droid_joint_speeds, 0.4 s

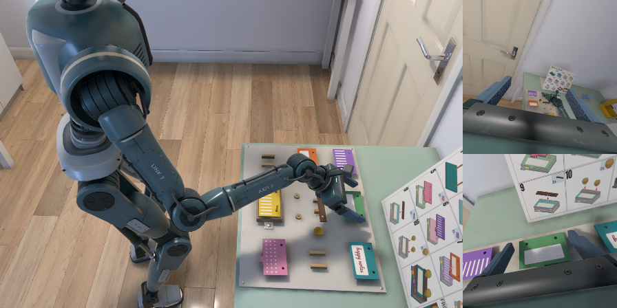R joints 19 28 -12 82 4 -51 -145, 609 -405 36, 73 -27 -62, -35 -94 -1, 108. L joints 88 41 -33 122 76 -83 -128, 436 99 562, 72 -60 -36, -54 -80 27, 110. Torso joints 435. Base. Camera 105 -922 915, 19 66 -73, 95 -30 -1

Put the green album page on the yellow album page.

[-0.01, -0.01, -0.01, -0.07, -0.01, 0.09, 0.01, 0.02, 0.00, 0.00, 0.00, 0.00, 0.00, 0.00, 0.00, 0.00, 0.000, 0.000, 0.000, 0.000]
